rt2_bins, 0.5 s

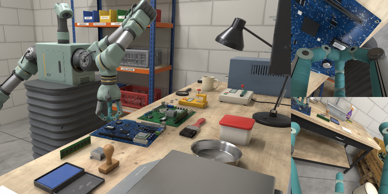R 429 -119 202, 19 98 -7, 98 -20 -1, 142, tips 0 -82 147, 71 41 147, -71 41 147. L 246 488 40, 0 1 -100, 92 -39 0, 0, tips 0 6 132, 5 -3 132, -5 -3 132. Camera 973 1078 383, -83 -49 -25, -51 86 1

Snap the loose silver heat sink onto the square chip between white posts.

0 128 128 128 128 128 128 0 128 128 128 128 128 128 128 128 128 128 128 129 128 128 128 242 128 138 138 138 121 145 118 121 145
